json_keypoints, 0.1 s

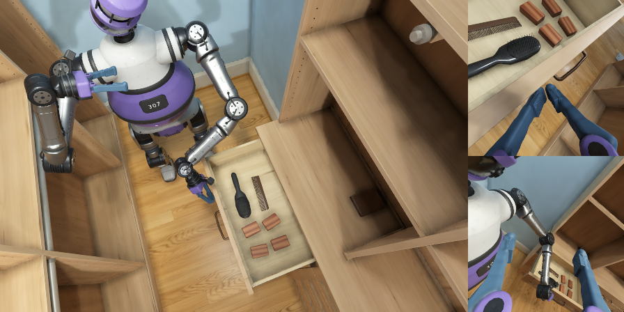R 281 -46 1400, -13 93 -36, 92 24 30, 100. L 600 93 867, 59 28 -76, 78 -43 45, 2. Camera 945 117 2107, -37 11 -92, 35 94 -3
{"right": {"points": [296.6, -157.2, 1442.4, 225.8, -60.8, 1381.7, 336.5, -31.5, 1417.6]}, "left": {"points": [529.3, 58.9, 957.5, 608.7, 88.3, 871.8, 591.5, 97.6, 861.9]}}

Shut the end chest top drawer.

{"right": {"points": [296.2, -156.2, 1442.7, 225.5, -59.8, 1381.8, 336.1, -30.5, 1417.8]}, "left": {"points": [530.4, 92.3, 956.1, 611.5, 124.3, 872.6, 590.7, 135.2, 860.8]}}
